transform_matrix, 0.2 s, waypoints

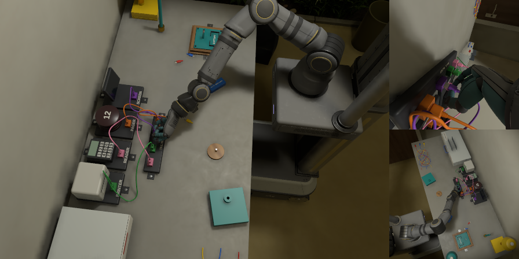R 598 277 47, 83 6 -56, -6 100 3, 4, tips 15 27 90, 15 49 91, 5 38 52. Base. Camera 439 741 1047, 1 -44 -90, -99 -11 4
matrix: -0.557 -0.055 0.829 0.598 -0.004 0.998 0.063 0.277 -0.831 0.032 -0.556 0.047; gripper: 0.004; thumb: 0.015 0.027 0.090; index: 0.015 0.049 0.091; middle: 0.005 0.038 0.052
base: 0.000 0.000 0.000

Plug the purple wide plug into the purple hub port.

matrix: -0.570 -0.070 0.819 0.597 -0.021 0.997 0.071 0.277 -0.821 0.023 -0.570 0.041; gripper: 0.000; thumb: 0.019 0.051 0.076; index: 0.020 0.028 0.076; middle: 0.005 0.037 0.053
